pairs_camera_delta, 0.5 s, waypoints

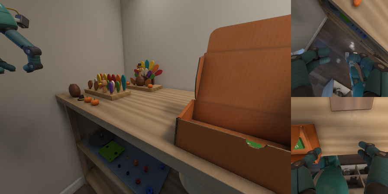R 402 26 84, -2 98 21, 82 14 -56, 96, tips 0 -57 145, 12 56 147, -12 56 147. L -319 -62 244, 0 89 46, 100 0 0, 42, tips 0 30 129, 12 -29 130, -12 -29 130. Base. Head 0 17. Camera 1080, 0 -96 -29

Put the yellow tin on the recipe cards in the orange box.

R: position x=+92 y=-14 z=+70 rotation rx=+8.0 ry=-1.9 rz=-3.5 grip=-1 thumb thumb_x=+0 thumb_y=+0 thumb_z=+0 index index_x=+0 index_y=+0 index_z=+0 middle middle_x=+0 middle_y=+0 middle_z=-1 | L: position x=+0 y=+0 z=+0 rotation rx=+0.0 ry=+0.0 rz=+0.0 grip=+1 thumb thumb_x=+0 thumb_y=+0 thumb_z=+0 index index_x=+0 index_y=+0 index_z=+0 middle middle_x=+0 middle_y=-1 middle_z=+0 | base forward=+0 left=+0 turn_left=+0.0 | head pan=+0.2 tilt=+0.1
